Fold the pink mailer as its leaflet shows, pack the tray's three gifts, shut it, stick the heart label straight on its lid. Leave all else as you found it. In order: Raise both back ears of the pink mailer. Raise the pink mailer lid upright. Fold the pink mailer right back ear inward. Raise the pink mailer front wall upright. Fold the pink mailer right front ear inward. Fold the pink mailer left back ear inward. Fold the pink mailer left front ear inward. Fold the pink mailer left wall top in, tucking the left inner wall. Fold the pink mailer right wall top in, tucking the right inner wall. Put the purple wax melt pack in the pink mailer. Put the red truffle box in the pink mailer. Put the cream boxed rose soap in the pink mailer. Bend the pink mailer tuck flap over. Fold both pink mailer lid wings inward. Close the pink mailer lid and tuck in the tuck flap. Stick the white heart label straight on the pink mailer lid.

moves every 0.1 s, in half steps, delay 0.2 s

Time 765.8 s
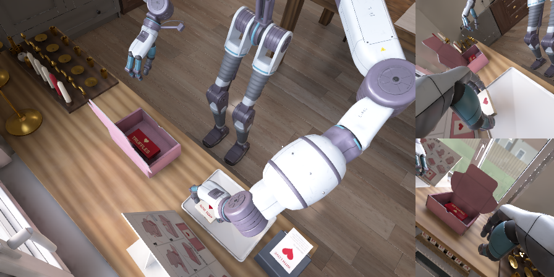C556 R448696458489598483445480419018t522539653i530578654m506577654e397598565 L514714333495600495567500426071t522487653i530396655m506396655e613614370

L414474593e475490494
L417468592501498502500e470488493
L418466594501498502500e466486495
L419472596e460490495
L416474594501498502500e449492494
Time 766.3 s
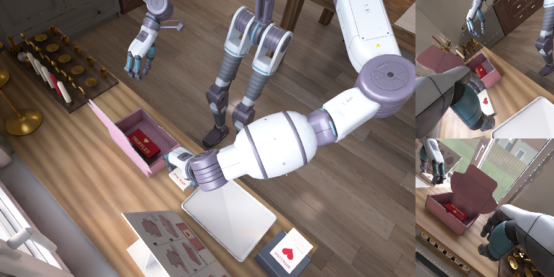C556 R448696458489598483445480419018t522539653i530578654m506577654e397598565 L491707357495600495568500427071t522487653i530396655m506396655e607610369

L414486595e439496496
L411492592501496502500e430500499
L409500593e420504502
L412504587500498500500e417504505
L425516577e423512510
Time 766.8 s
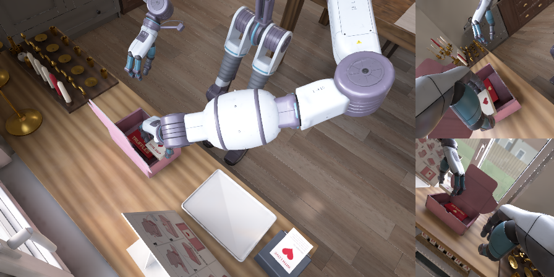C556 R448696458489598483445480419018t522539653i530578654m506577654e397598565 L469703382495600495570500429071t522487653i530396655m506396655e593608367

L442526558e440516510
L469520532e467512507
hold
hold
hold
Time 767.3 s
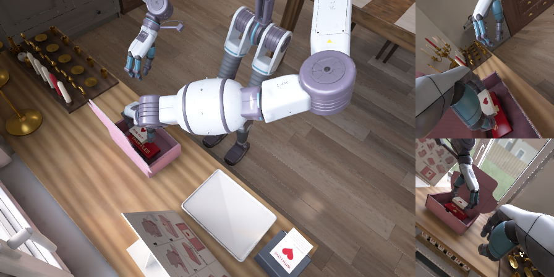C556 R448696458489598483445480419018t522539653i530578654m506577654e397598565 L453707397496600495571500429071t522487653i530396655m506396655e575610369

hold
L498500501
hold
L498500501
hold
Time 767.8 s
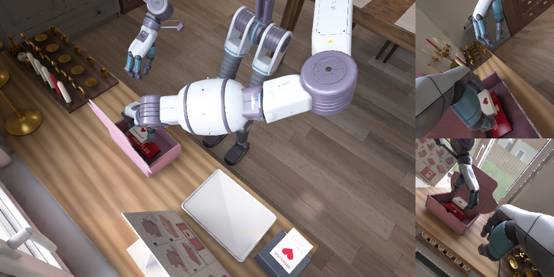C556 R448696458489598483445480419018t522539653i530578654m506577654e397598565 L453707397495600495571500429071t522487653i530396655m506396655e575610369

hold
L500518500
L500538500
L500544500
L498534501
L497522499
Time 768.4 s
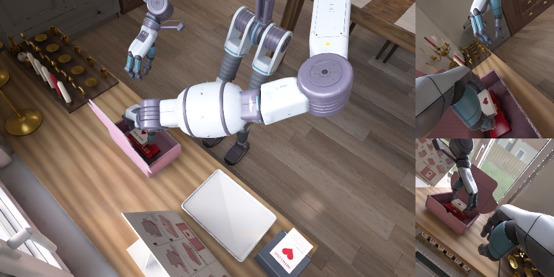C556 R448696458489598483445480419018t522539653i530578654m506577654e397598565 L453712397496600496571500429071t522487653i530396655m506396655e574613370

L501520502e497508503
L502516499e496504501
L500516500e499506503
Le499506503
hold
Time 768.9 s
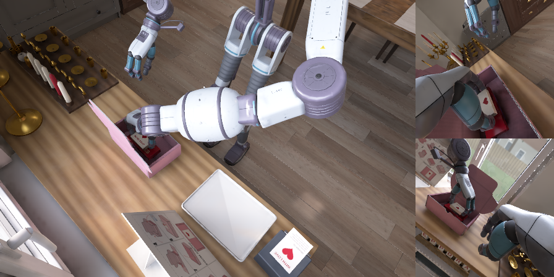C556 R448696458489598483445480419018t522539653i530578654m506577654e397598565 L453717397495600495571500429071t522487653i530396655m506396655e573617371

L500498500
hold
hold
hold
Lt499488500m500505499
L502498499
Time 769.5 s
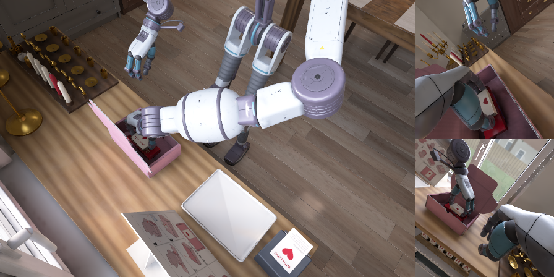C556 R448696458489598483445480419018t522539653i530578654m506577654e397598565 L453718397495600495571500429071t522487653i530396655m506396655e573617372

hold
hold
hold
R499498498t500501500m500498500 Lt500491499i500505500m500504499
R499494496t500504500i500497500m500495500 Lt500497500i500502500m500501500
R499492496 Lt500501500i500499500m500499500
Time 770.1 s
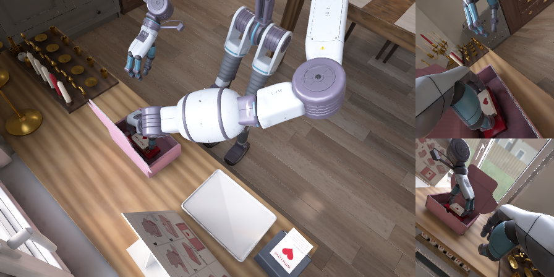C556 R448696458489598483445480419018t522539653i530578654m506577654e397598565 L453718397495600495571500429071t521487654i530396655m506396654e573617372

R499492498t500504500i500496500m500495500 L500500500
R499494498t500503500i500496500m500495500 Li500499500m500499500
R499494496t500503500i500496500m500495500 Lt500501500i500499500m500499500
R499494496t499503500i500496500m500495500 Lt500503500i500497500m500497500
R499492496t499503500i500496500m500495500 L500496500t500506500i500495500m500495500
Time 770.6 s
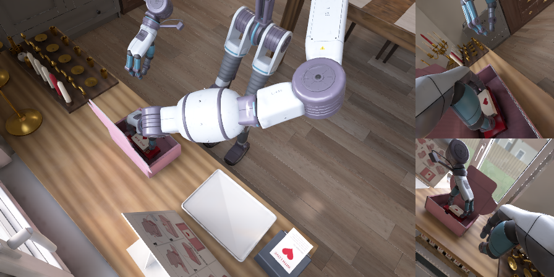C556 R448694457489598483445480419007t522543653i530573654m506570655e397597565 L453718397495600495571500429074t521489654i530395655m506395654e573617372

R501492496t500504500i500496500 L500470500
R501492496t500504500i500496500 L503438497503498501500t500503500e514462487
R499492496t500504500i500496500 L511408488506488504500
R499494496t500502500i500498500 L523398480511478507500
R501494496t501506498i499496498m500498499 L536404469517466511500e593460483
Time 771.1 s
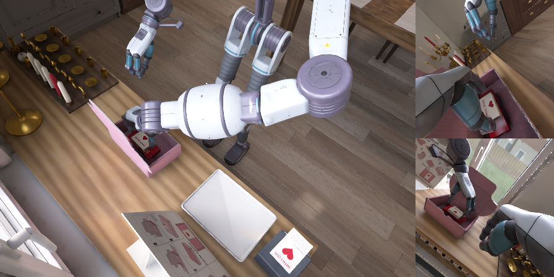C556 R447692456489598483445480419000t522549653i530567654m506564655e397597565 L454710396494600496571501430084t521494654i530390655m506390654e575614370

R501492496t502516494i499490496m501495497 L545416459522456514500e610466488
R501492496t503525490i499484493m501492496 L551430457523452517500e619474495
R499492496t502518493i499487495m501495497 L550438460520452521500
R499492496t501509496i500493497m500498499 L548444462516452522500
R498492494502502499500t500501499i500498499m500501500 L546450467514452523500
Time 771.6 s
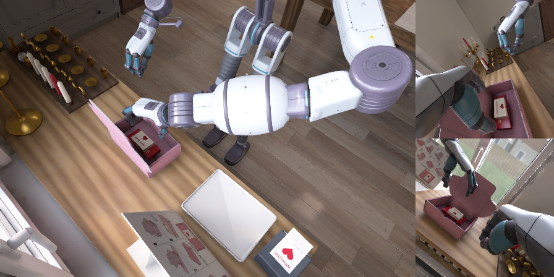C556 R447691455489598483445480419000t521553652i530565654m506561653e396596564 L463687388481598507590520460084t521494654i530390655m506390654e598603367

R495486485t500498500i501500500m499502501e498484482 L532462483511462520500
R490478472502500499500t500498500i500501500e498476475 L519474500507476514500e545484508
R489476462503500497500 L510482509504484511500
R488476460503502497500 L510486509503484509500e546546516
R489474462t501510497i500493498m501497499 L511484507503482509500e548560522
